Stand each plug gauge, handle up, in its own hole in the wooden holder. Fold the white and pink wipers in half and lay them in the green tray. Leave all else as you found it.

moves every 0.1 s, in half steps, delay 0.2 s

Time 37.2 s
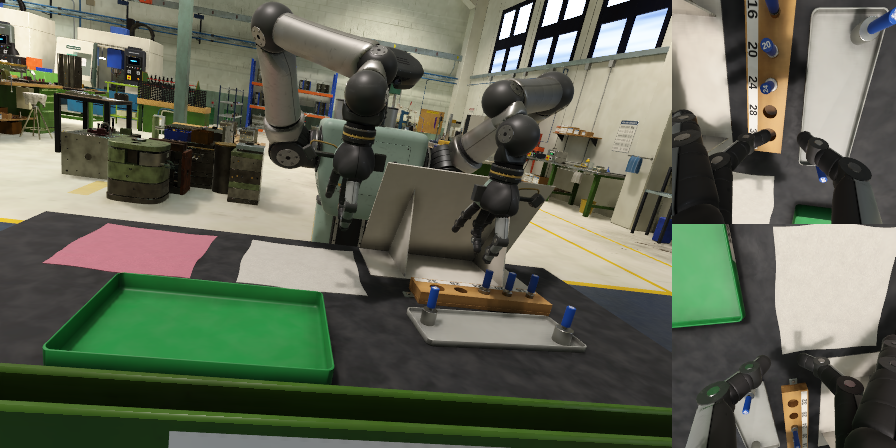C515 R512549446499599510489490599030t500475645i523603629m500523647r477603629e460463497 L582556449499600505511505401029t500524645i523402633m500477646r477400631e624471511

L420500435e392518452
L425508437
L433516445
L458528465
L483534486
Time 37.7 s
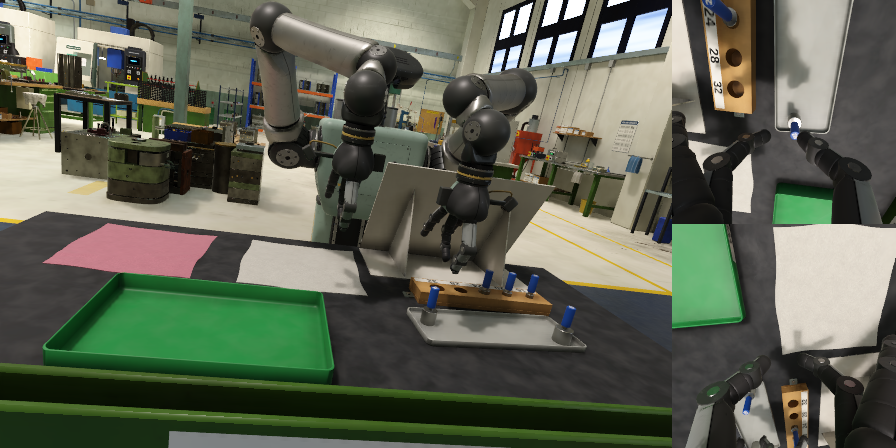C515 R512549447499599510489490599030t500475645i523603629m500523647r477603629e460463497 L561558431499600506511506401029t500524645i523397629m500477646r477398629e597475497

L499522499
hold
hold
L500498503
hold
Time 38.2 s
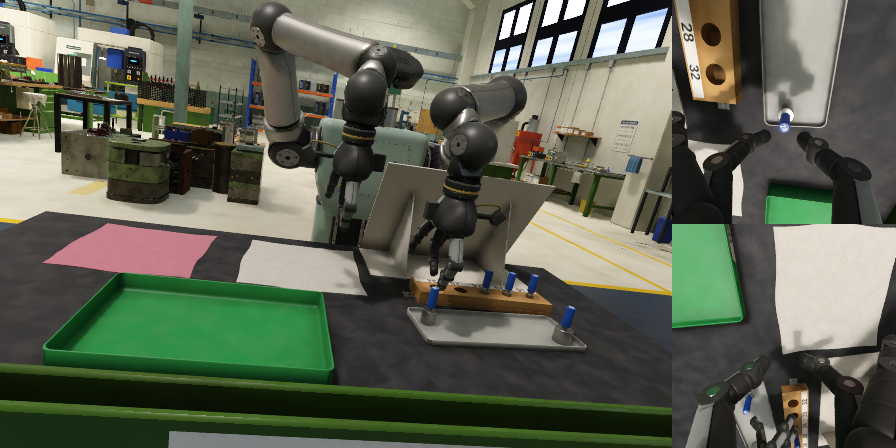C515 R512549447499599510489490599030t500475645i523603629m500523647r477603629e460463497 L557563427499600505511505401029t500524645i523397629m500477646r477398629e590480493

hold
L503500503
L504500504
hold
hold
hold
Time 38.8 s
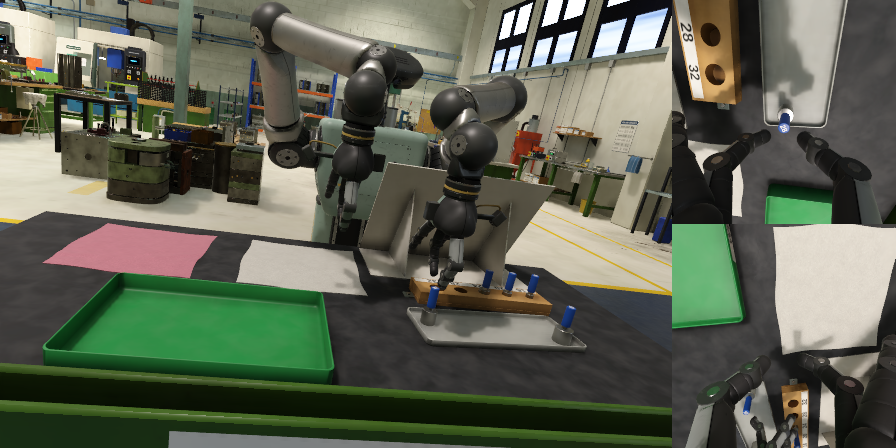C515 R512549446499599510489490599030t500475645i523603629m500523647r477603629e460463497 L557563427499600505511505401029t500524645i523397629m500477646r477398629e591480493

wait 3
L499512504
L496528504
L499534504
L500532503t500499500
L500526503t500495500m500504500
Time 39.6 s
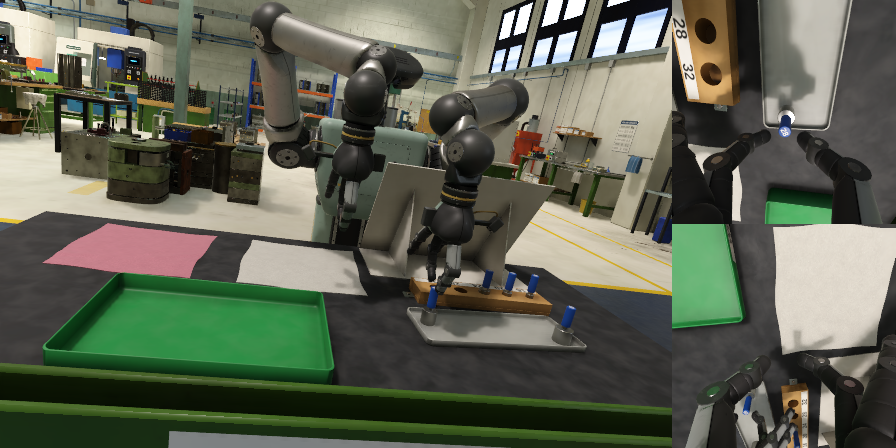C515 R512549447499599510489490599030t500475645i523603629m500523647r477603629e460463497 L556567427499600505511505401029t500524645i523397629m500477646r477398629e592481492

L499522504t500492500m500507500
L499512504t500490500m500510500
Lt500498499i500501501m500503499
Lt500493497i500504503m500510496r500501502
Lt500488495i500506505m500517492r500503503
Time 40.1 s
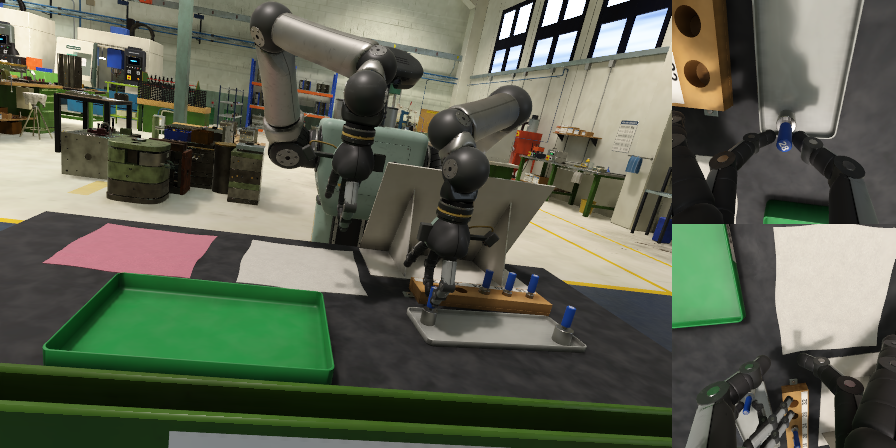C515 R512549446499599510489490599030t500475645i523603629m500523647r477603629e460463497 L556573427499600505511505401015t500517645i523397629m500484646r477398629e594485490

Li500506505m500517493r500506505
L501494501i500506505r500506505
L501474501t500489496i500506505m500516494r500506505
L501448504t500488496i500507505m500517493r500506505
L504422510t500488495i500507504m500518492r500507505
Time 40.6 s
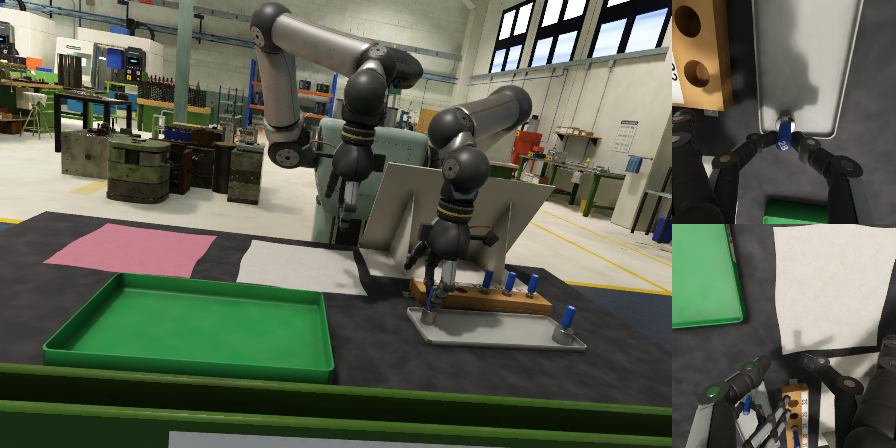C515 R512549446499599510489490599030t500475645i523603629m500523647r477603629e460463497 L556573427499600505511505401010t500515644i523404635m500487645r477403634e594485490

L511406517t500487494i500507504m500519491r500507504
L529414539t500486494i500507504m500520491r500507504
L549432562i500507504r500507504
L564462577501500499500i500507504r500507504
L571484584i500507503r500507504
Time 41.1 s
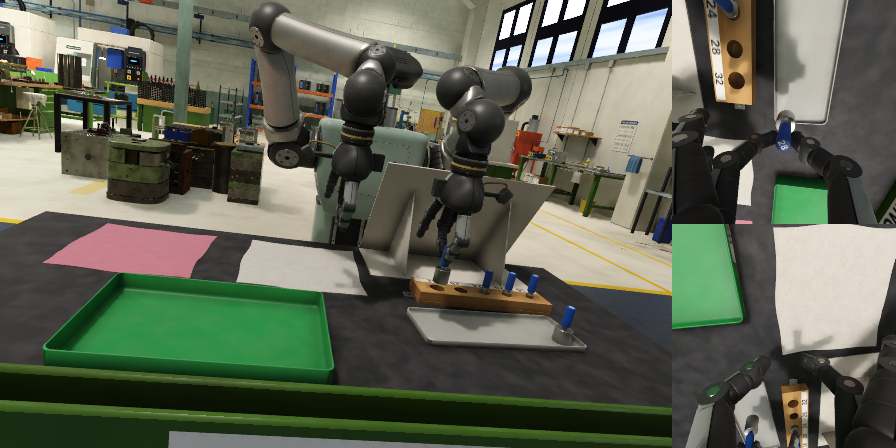C515 R512549446499599510489490599030t500475645i523603629m500523647r477603629e460462497 L561552433499600505511505401010t500515644i523414641m500487645r477413640e594474498

L569500586
L564510583e590488552
L550538566e569502536
L535564547e555522511
L517564523e531530489
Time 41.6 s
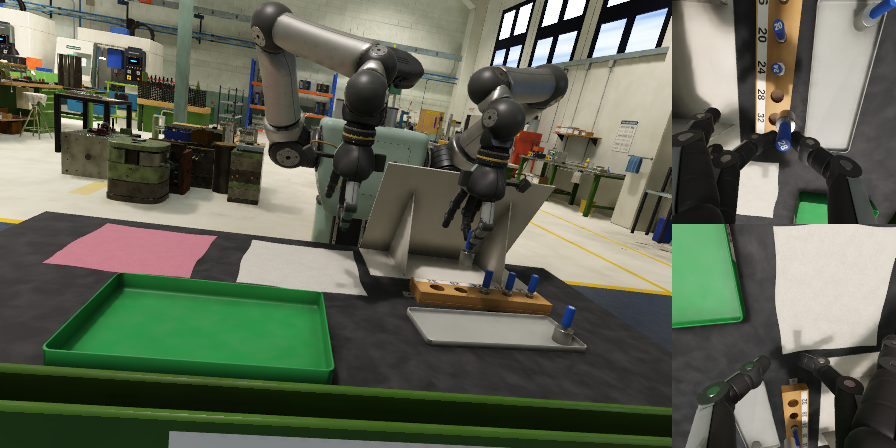C515 R512549446499599510489490599030t500475645i523603629m500523647r477603629e460462496 L578551455500600505511505401010t500514644i523422645m500487645r477420645e620467512

L504548507e513524485
L497526503e502514487
Le499504493
hold
hold
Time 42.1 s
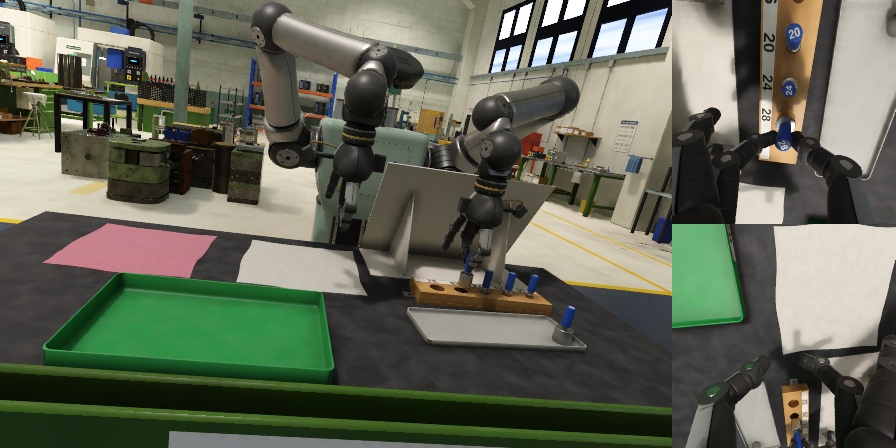C515 R512549446499599510489489599030t500475645i523603629m500523647r477603629e460463496 L582564459500600505511505401010t500514644i523423645m500487645r477420645e629473512

hold
hold
hold
L497496500
hold
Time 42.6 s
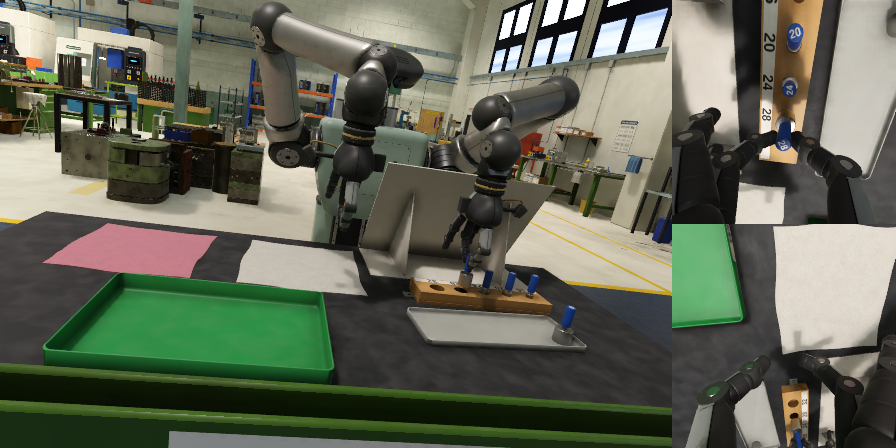C515 R512549446499599510489490599030t500475645i523603629m500523647r477603629e460462496 L582564459500600505511505401010t500514644i523423645m500487645r477420645e629473512

hold
hold
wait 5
L499498504
hold
hold
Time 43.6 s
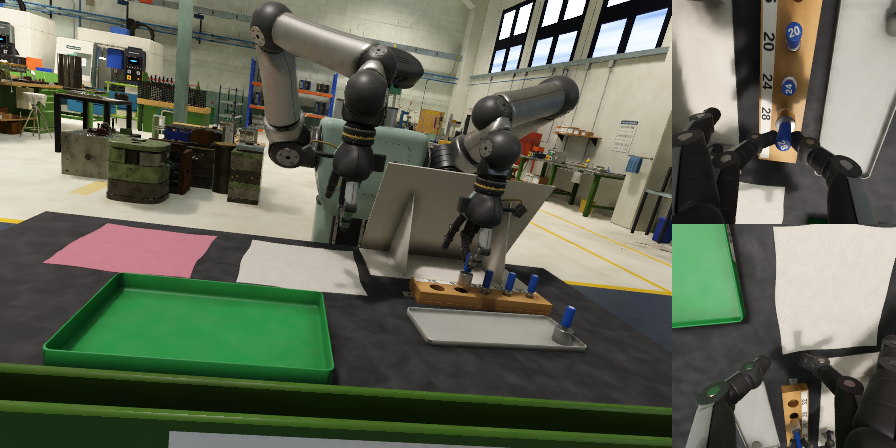C515 R512549446499599510489490599030t500475645i523603629m500523647r477603629e460462496 L581564459500600505511505401010t500514644i523423645m500487645r477420645e629472512

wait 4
L497504503
L496512501
L496514501
L497512503
L499510504
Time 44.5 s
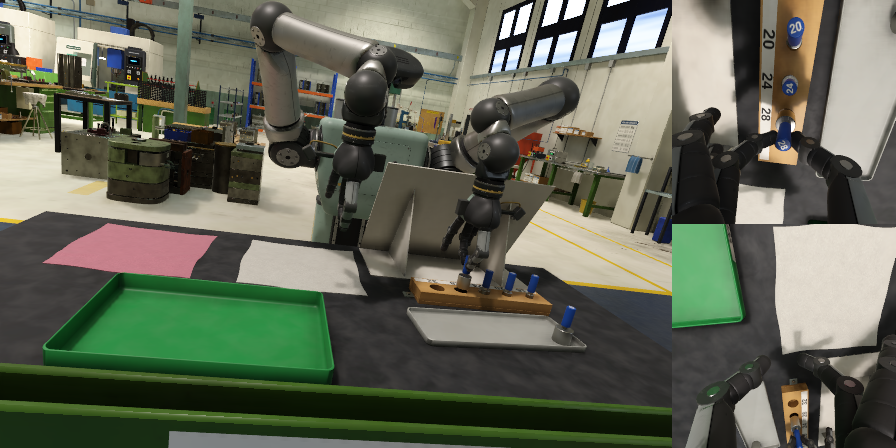C515 R512549447499599510489490599030t500475645i523603629m500523647r477603629e460462496 L581566459500600505511505401010t500514644i523423645m500487645r477420645e629473511

L500510503
hold
hold
hold
L499504501
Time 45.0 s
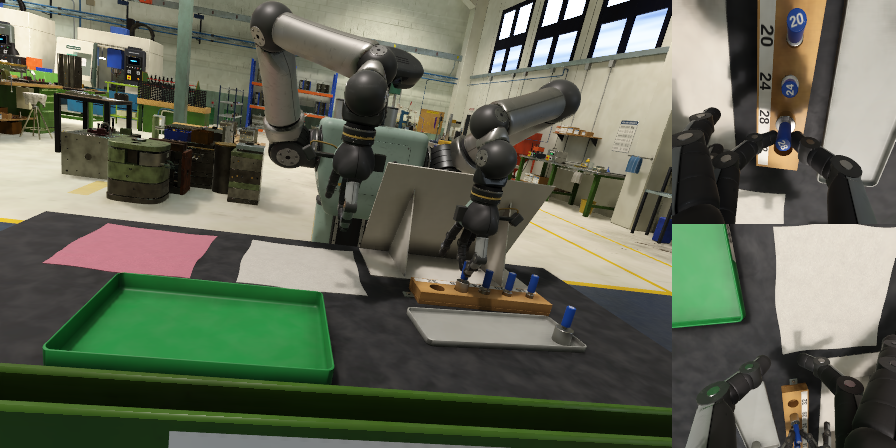C515 R512549446499599510489490599030t500475645i523603629m500523647r477603629e460462496 L581569459500600505511505401010t500514644i523423645m500487645r477420645e629475510

L499510501t500490496m500516493r500501500
L500514503t500497499m500506498
L500512503t500501500m500499500r500499500
Lr500499500
Lm500499500
Lt500501500
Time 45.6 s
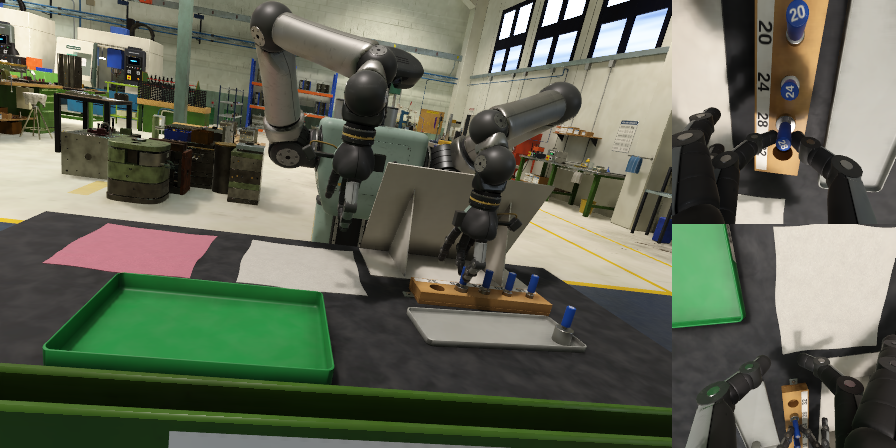C515 R512549446499599510489490599030t500475645i523603629m500523647r477603629e460462496 L581572459500600505511505401012t500516644i523423645m500486646r477421645e630476509

L499494501t500504500i500497499m500497500r500497499
L499476501t500508500i500490495m500493500r500491495
L503452500t500508500i500486493r500488493
L514430492i500486492m500495501r500490493e487468524
L529424478t500503501i500487492r500490493
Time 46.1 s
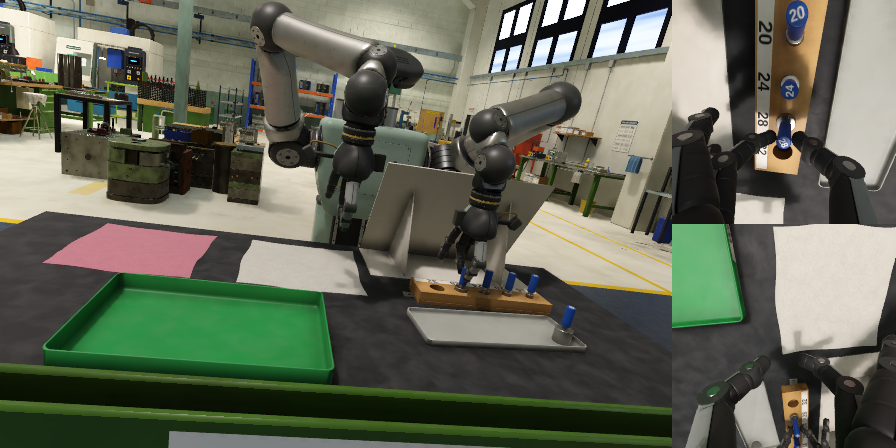C515 R512549446499599510489490599030t500475645i523603629m500523647r477603629e460462496 L581570459500600505511505401019t500519644i523420644m500483646r477417643e629476510

L553448457i500489491r500491493
L572482442i500492493m500499500r500490492
L583498433i500496496
L584500432
L586500433
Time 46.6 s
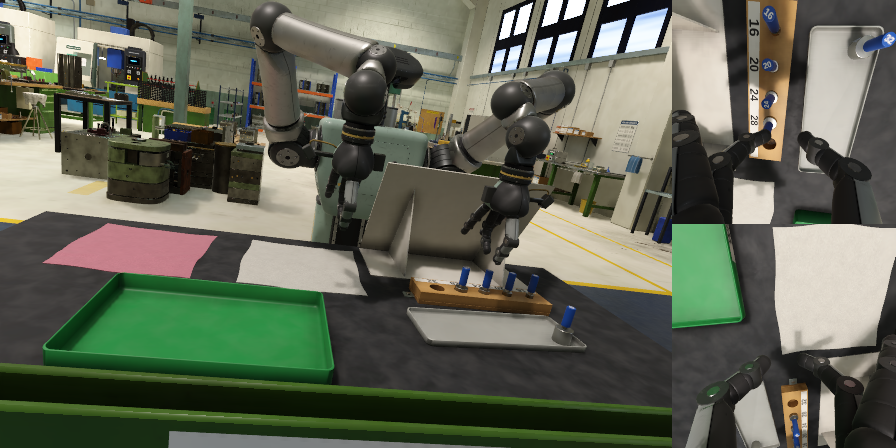C515 R512549447499599510489490599030t500475645i523603629m500523647r477603629e460463496 L592556450500600505511505401030t500525645i523402633m500478647r477402633e627470513

L583500436
L577508439
L569516444
L546530464
L520536486
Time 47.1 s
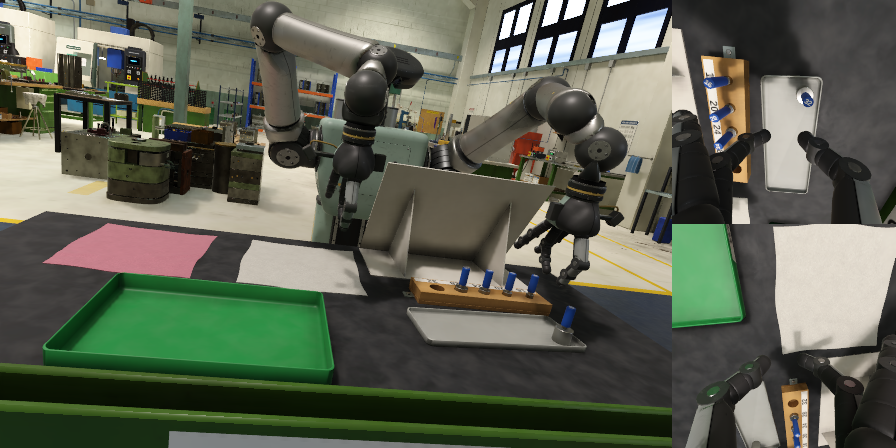C515 R512549447499599510489490599030t500475645i523603629m500523647r477603629e460462496 L615557432499600506511506401030t500525645i523402633m500477646r477398630e621475504

L504522499
L499506504
hold
hold
hold
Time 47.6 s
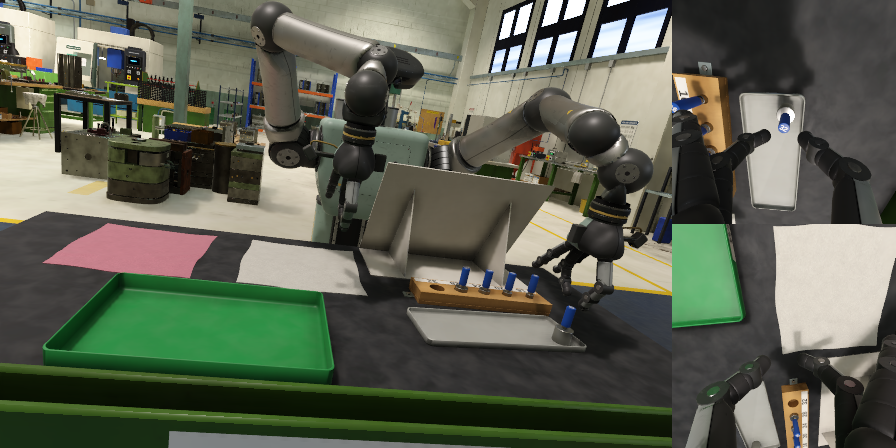C515 R512549447499599510489490599030t500475645i523603629m500523647r477603629e460462497 L622563427500600505511505401030t500525645i523402633m500477646r477398630e620481500

hold
hold
L499510504
L499524504499500501500
L500530506
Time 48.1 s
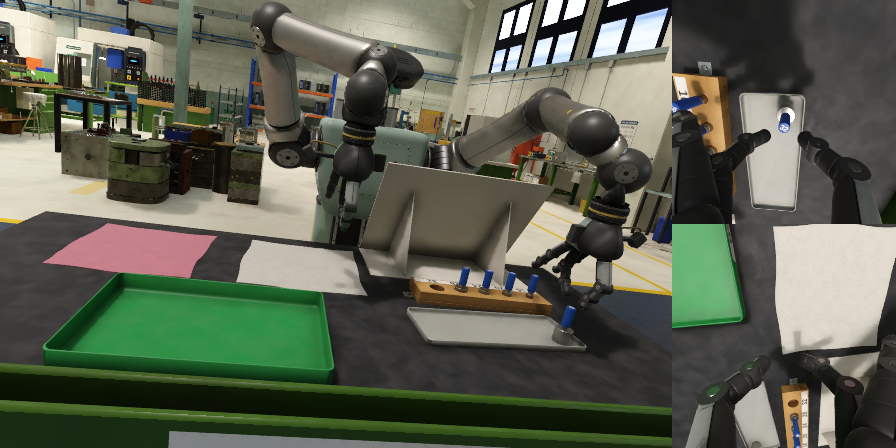C515 R512549446499599510489490599030t500475645i523603629m500523647r477603629e460462497 L622564427500600505511505401030t500525645i523402633m500477646r477398630e620481500

L500528506t500497499i500495496m500501500
L499524504t500494499m500505500
L497520503t500491499m500508500
L497512503t500490500m500510500
Lt500496499i500499499m500505498r500501501
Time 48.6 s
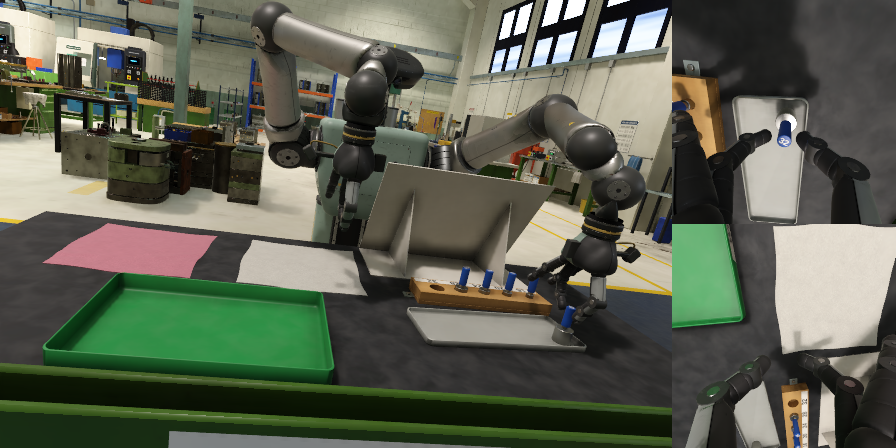C515 R512549446499599510489490599030t500475645i523603629m500523647r477603629e460462497 L622571427499600505511505401025t500522645i523400631m500479646r477398630e624484500

L500498503t500501500i500499499m500501500r500500499
Lt500498499m500503499
Lt500492497i500501500m500512496r500503502
L500494503t500486495i500504503m500521491r500504503
L500476503t500484494i500506505m500522490r500505504
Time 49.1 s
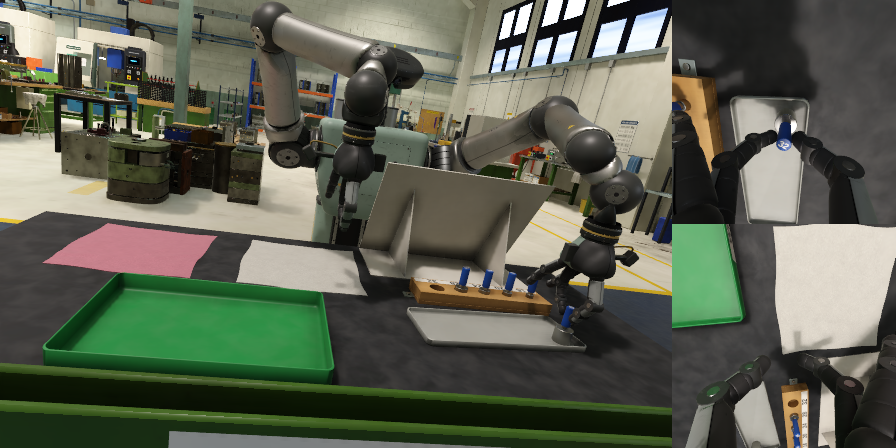C515 R512549446499599510489490599030t500475645i523603629m500523647r477603629e460462497 L622573427499600505511505401014t500517644i523399631m500486646r477399630e625485500

L497450503i500506504r500506505
L491422506i500504503r500506505
L481404510500500500500t500486494i500503502r500507504
L459412523i500505503r500507504
L436432537i500503502r500507504
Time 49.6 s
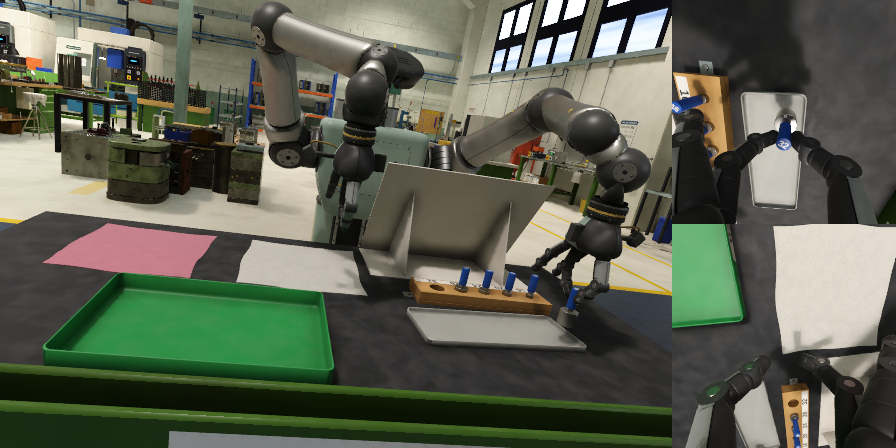C515 R512549446499599510489490599030t500475645i523603629m500523647r477603629e460462497 L621561427499600505511505401010t500515644i523408638m500487646r477406636e622481501

L420460550i500503502e495464530
L410482557i500504502r500504503e505474528
L409496558i500502501r500504503e508486520
L407498557i500502501r500505503e504488516
L407496557i500503501r500506503e493480515
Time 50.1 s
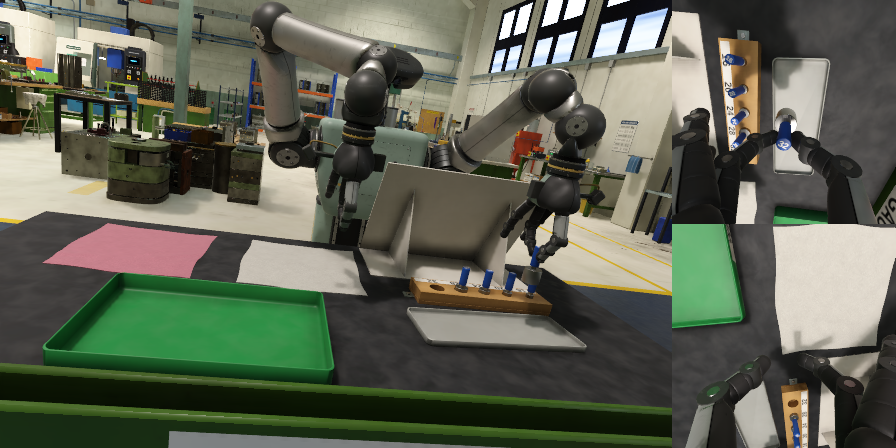C515 R512549447499599510489490599030t500475645i523603629m500523647r477603629e460462497 L602549439500600505511505401010t500515644i523414642m500487646r477414641e620470509

L407496557r500506503e486482511
L406502558e487492501
L410512554i500504502e490502493
L433540540
L454564528
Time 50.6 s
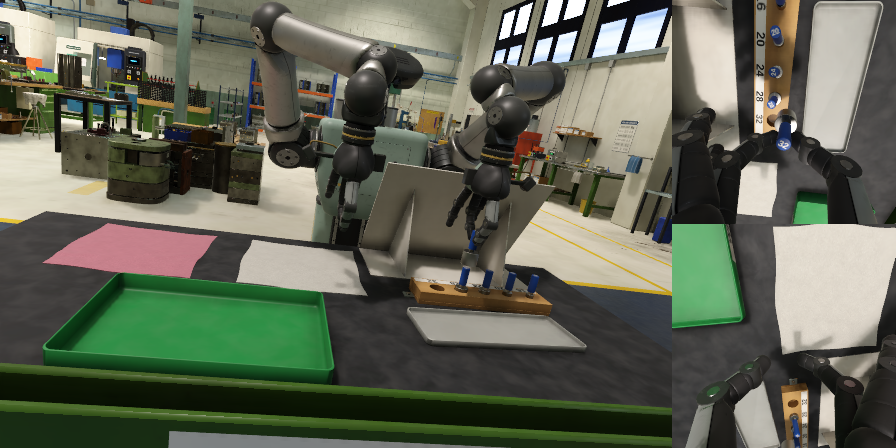C515 R512549447499599510489490599030t500475645i523603629m500523647r477603629e460463496 L576549453500600505511505401010t500515644i523418643m500487646r477421645e619466513

L480564514
L494550506
L500524503
hold
hold
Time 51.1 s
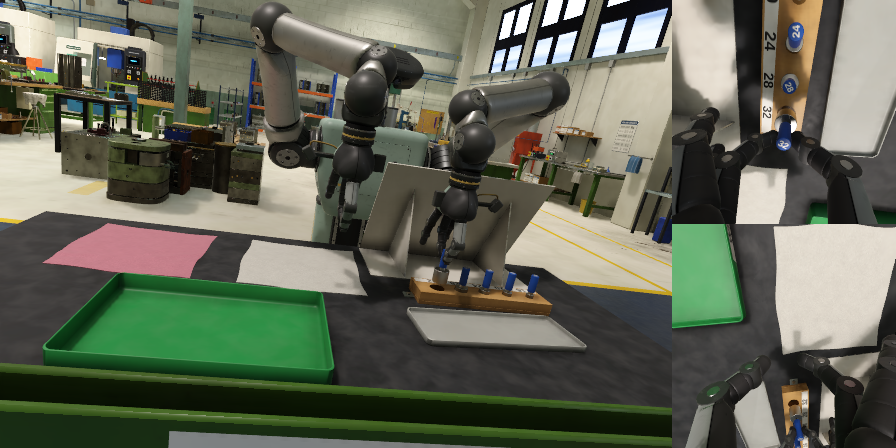C515 R512549446499599510489490599030t500475645i523603629m500523647r477603629e460463496 L568564458499600505511505401010t500515644i523421645m500487646r477422645e620472508

hold
hold
hold
L500498503
hold
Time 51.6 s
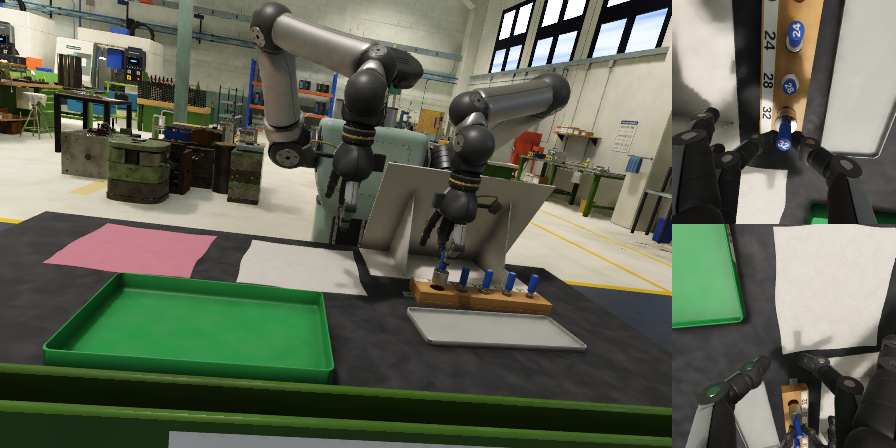C515 R512549446499599510489490599030t500475645i523603629m500523647r477603629e460463497 L568564458499600505511505401010t500515644i523421645m500487646r477422645e621472507

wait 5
L500504503
L499510504499500499500
L499512504
L499508501
L500508503
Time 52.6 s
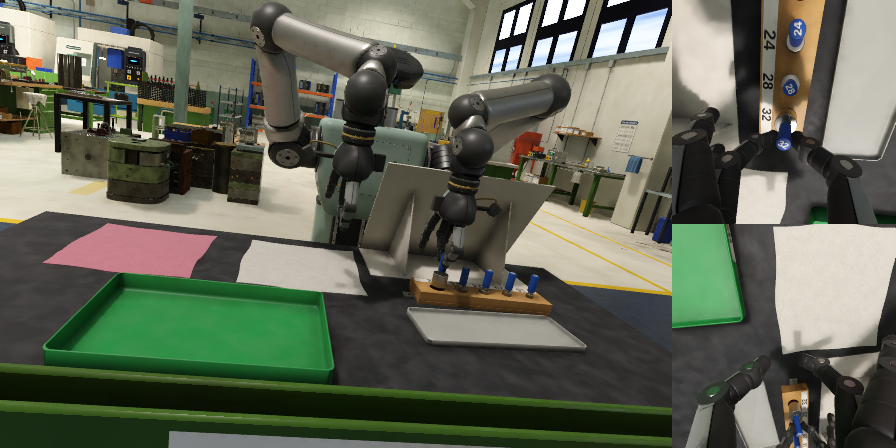C515 R512549446499599510489490599030t500475645i523603629m500523647r477603629e460463496 L568566458499600505511505401010t500515644i523421645m500487646r477422645e621473507

L500508503
hold
hold
hold
L499504501
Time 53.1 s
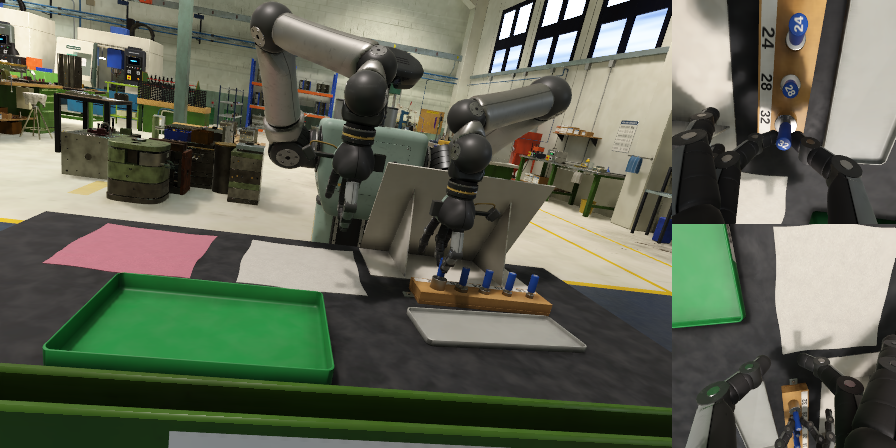C515 R512549446499599510489490599030t500475645i523603629m500523647r477603629e460463497 L568568458499600505511505401010t500515644i523421645m500487646r477422645e621474506

L499512501t500489496i500501500m500517493
L500514503t500496499m500506498
L501510501t500501500i500499500m500499500
L501504501i500499500
Lt500501499
Lm500500499
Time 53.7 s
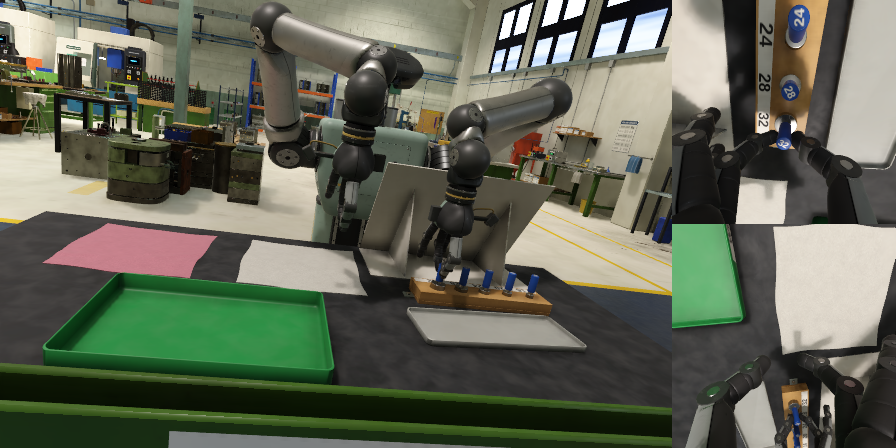C515 R512549446499599510489490599030t500475645i523603629m500523647r477603629e460463496 L568571458499600505511505401012t500516645i523422645m500486646r477422645e621476504

L500496503t500503500m500498500
L499480501t500508500i500492496m500492500r500492496
L499462501t500509500i500487492r500484491
R500500503 L499440501t500506500i500483489r500483490e483468520
R504500504t500499500m500501500 L497428497501500496500t500502500i500485489m500498500r500485490
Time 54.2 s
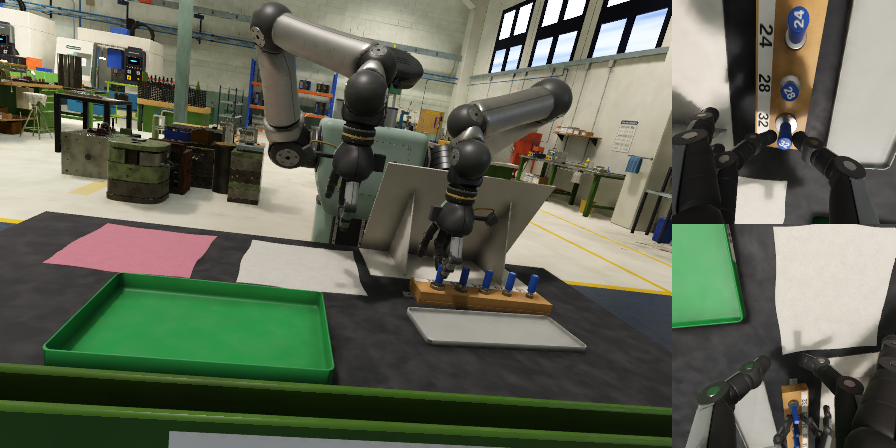C515 R512549446499599510489490599030t500475645i523603629m500523647r477603629e460463496 L568570458499600505511505401019t500519644i523420644m500483646r477421644e621475505

R515506504 L490430484506502486500t500501500i500489491m500498500r500489492
R523510503500502500500 L482446473510502476500i500493494r500493494e373462493
R521512502 L481468471510500476500i500496497e367472492
R517508503500502500500 L485484479506500480500r500499499e391490494
R511504506 L494496491503500489500i500499499r500496496e439500495
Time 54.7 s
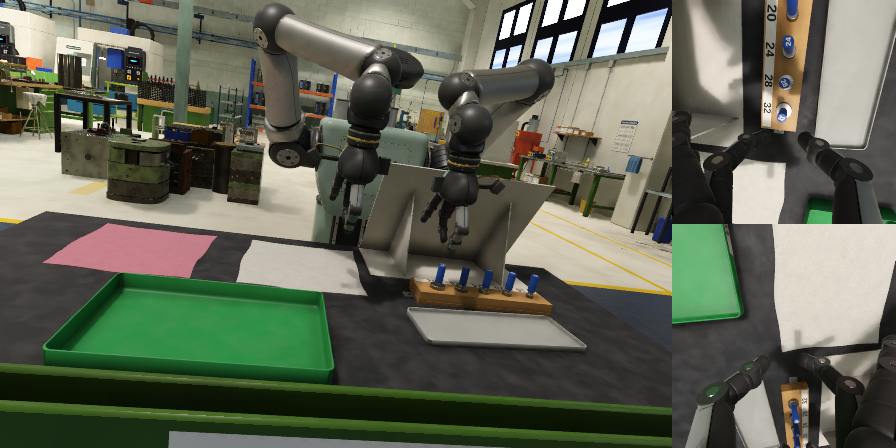C515 R515550447499599510490490599031t500475645i523603629m500524647r477603629e462463495 L566553455509599509511508401031t500525644i523400631m500477646r477399630e606465508

R507498504 L500498500r500496496
Lr500496496
hold
hold
hold
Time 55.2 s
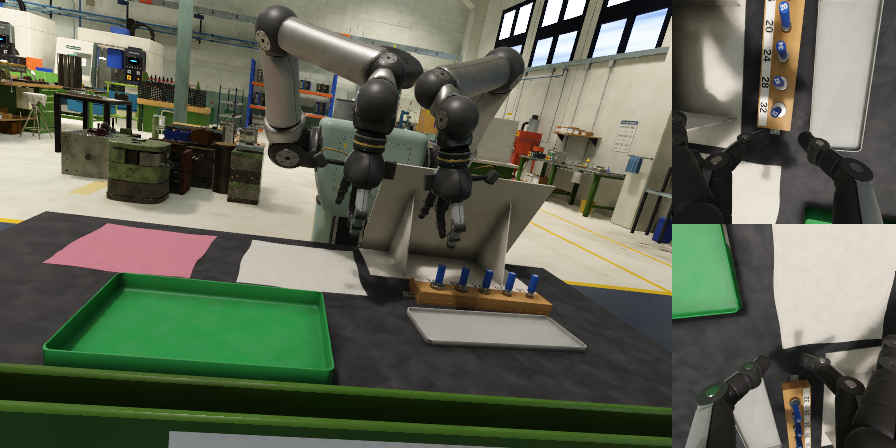C515 R518552447499599510490489599031t500475645i523603629m500524647r477603629e464464494 L565552451518598512512510401031t500525644i523398629m500476646r477401632e591463507

B499497500
B498487500
B495472500
B493459500
B491449500
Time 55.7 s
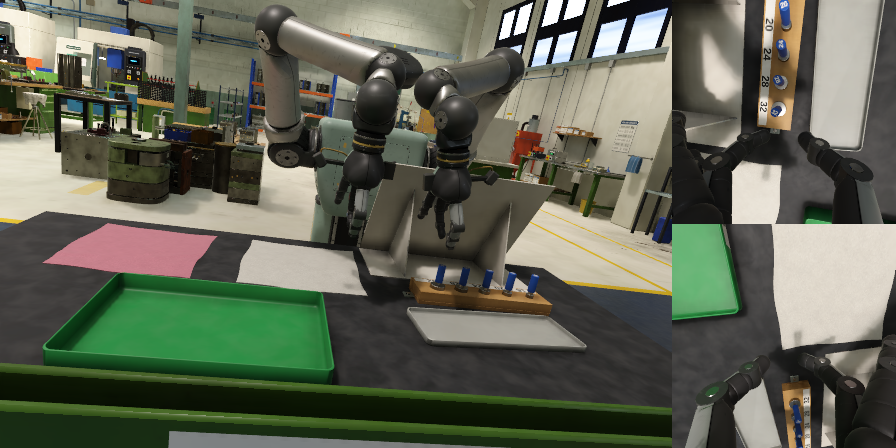C515 R517552447498599511490489599031t500475645i523603629m500524647r477603629e461464494 L564552452517598512512510401031t500525644i523398629m500476646r477401632e589463508

B489443499
B489440500
B490443500
B491449500
R504500501 B492458500
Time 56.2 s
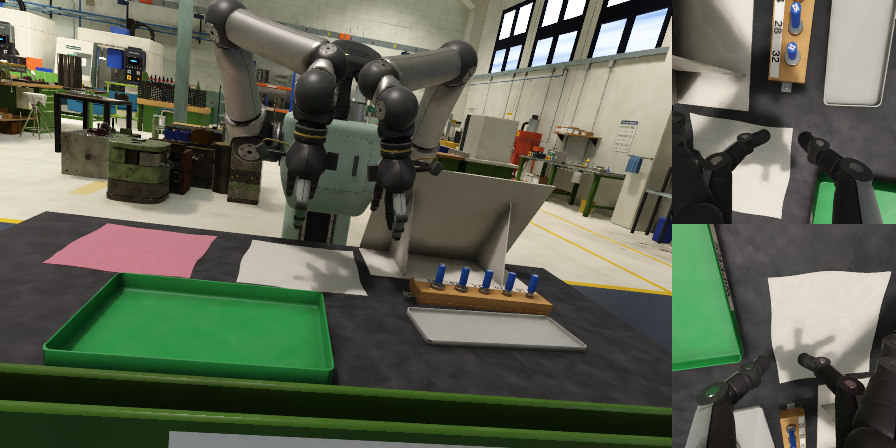C515 R487552449499599510491489599031t500475645i523603629m500524647r477603629e433464496 L534552454518598512512510401031t500525644i523398629m500476646r477401632e561463509

B494470500
B497484500
hold
hold
hold
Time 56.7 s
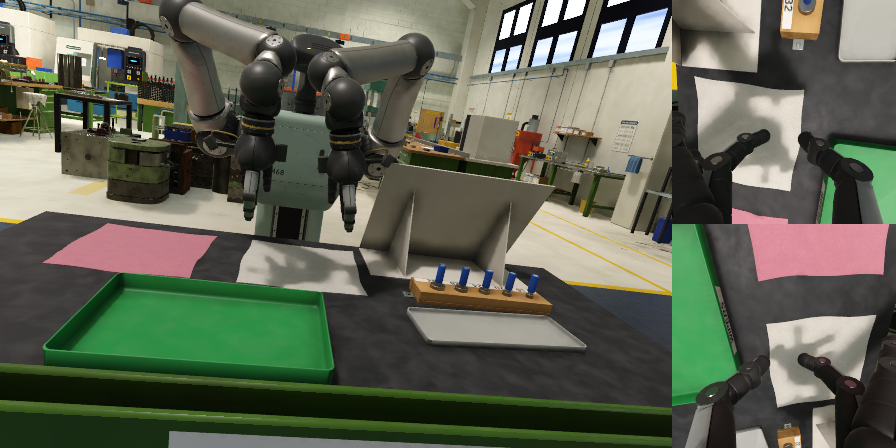C515 R466552451500599510490490599031t500475645i523603629m500524647r477603629e413464498 L513551455518598512512510401031t500525644i523398629m500476646r477401632e541463511

hold
hold
hold
hold
hold
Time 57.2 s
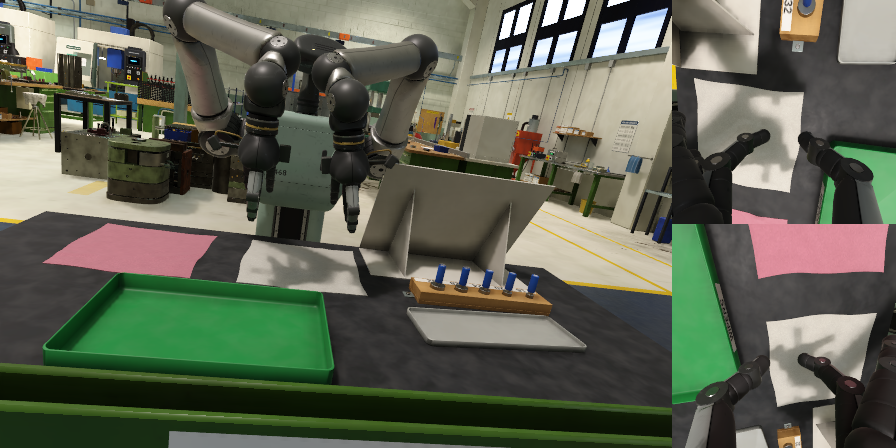C515 R468552451499599511490489599031t500475645i523603629m500524647r477603629e413464498 L515552455518598512512510401031t500525644i523398629m500476646r477401632e541463511

hold
hold
R498512518503500500500 L504512518503500500500
R498530535506500500500 L509530535506500500500
R499548551508502500500 L513548551510500502500
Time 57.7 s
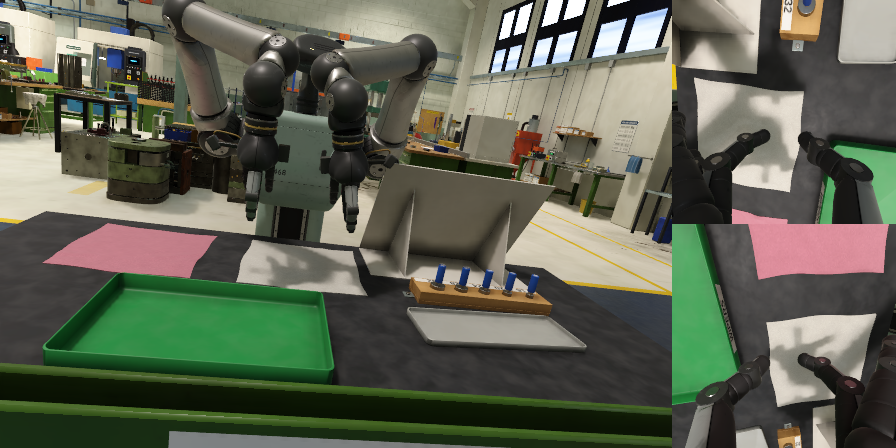C515 R468552451499599511490489599031t500475645i523603629m500524647r477603629e413464498 L514552455518598512512510401031t500525644i523398629m500476646r477401632e541463511

R498560564513502502500 L516560562513500502500
R496568571513502502500 L519568571513500502500
R496568571513502502500 L519568571513500502500
R498568569514502500500 L519568568513500502500
R498564558511502500500e489536474 L515564558511500500500
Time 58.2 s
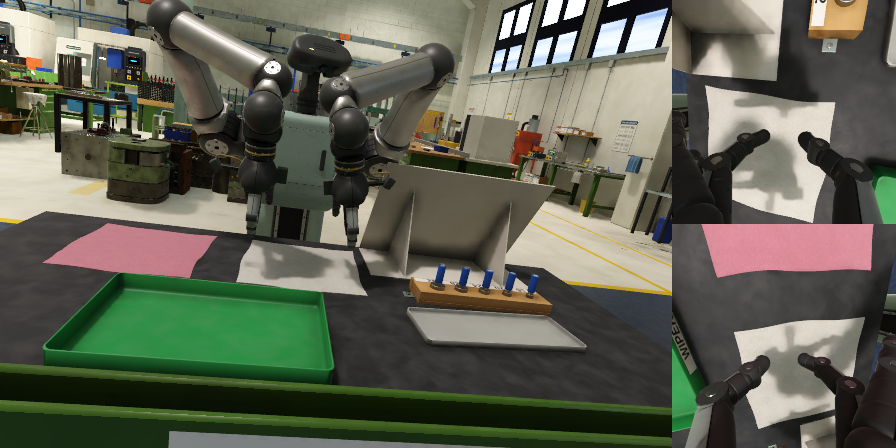C515 R467565464498598519492481598031t500475645i523603629m500524647r477603629e406470493 L518565469517596521512519403031t500525644i523398629m500476646r477401632e553468508

R498558535e496530479 L509556538
R498546516503500500500e502524482 L505546517503500500500
R498530507 L500532506
R500518503 L500518503
R500508503 L500508503
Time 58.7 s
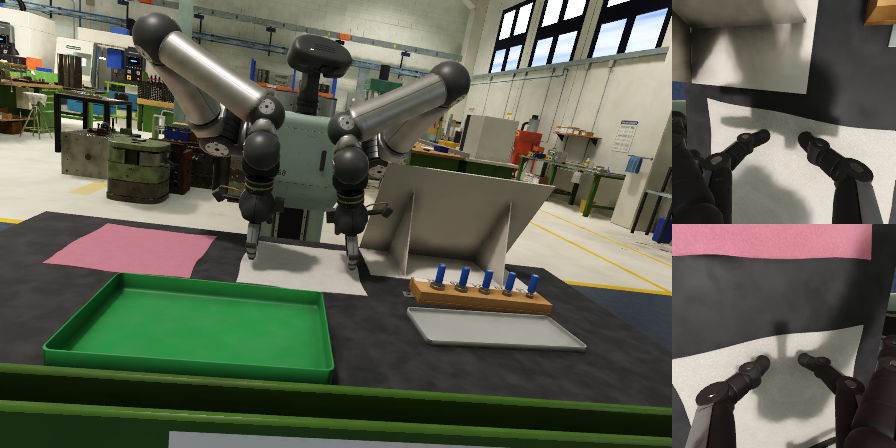C515 R466582477498596527493473596031t500475645i523603629m500524647r477603629e403479487 L521582481517594528512527404031t500525644i523398629m500476646r477401632e561476503

Lt500501501
Rt500498501 Lt500502502
hold
Lt500503502
R500504508t500497501 L500502508
R500504514 L500500514t500504502
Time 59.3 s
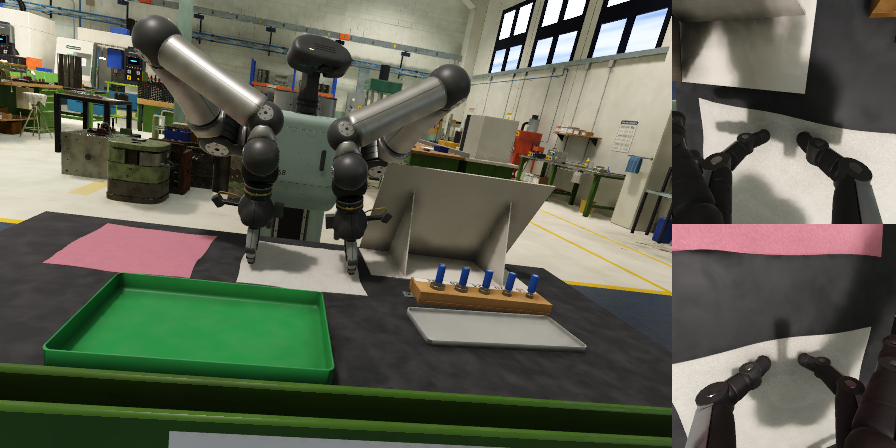C515 R466584477498596526493474596030t500476644i523603629m500524647r477603629e403480486 L521584481517595528512526404030t500524644i523398629m500476646r477401632e562478502

R500504520 L500502520e501498501
R500504525 L500502525e501498501
R500506528t500501501 L500504528
R497506528t500503501 L500504525t500498500
R497502523t500505501 L501500521t500497500
